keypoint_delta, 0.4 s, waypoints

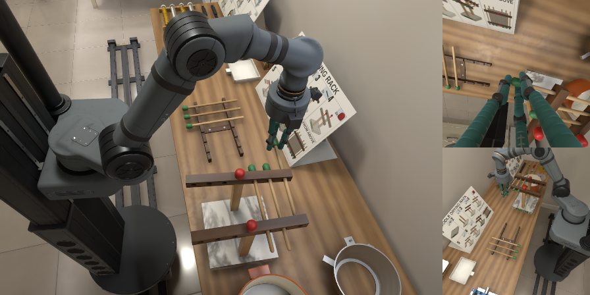R 176 673 493, 0 100 -2, 93 -1 -37, 23. Base. Camera 900, 3 82 58, 100 -3 0

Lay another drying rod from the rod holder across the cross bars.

R502499490522500491479500508 B500500500
